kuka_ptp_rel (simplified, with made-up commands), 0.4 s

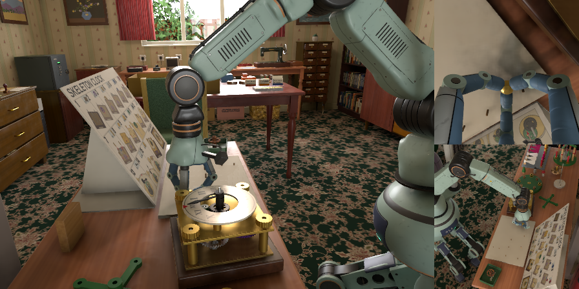R joints -28 29 88 -6 52 -10, 466 258 19, 0 1 -100, 75 67 0, 10, tips 0 -12 131, 11 7 132, -12 7 131. Torso joints 143. Base. Camera 200 816 360, 32 -89 -33, -94 -33 -2

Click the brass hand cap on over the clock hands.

PTP_REL {A1 -0.74, A2 -4.45, A3 -2.93, A4 0.37, A5 7.42, A6 -0.14}
GRIP(0.0)
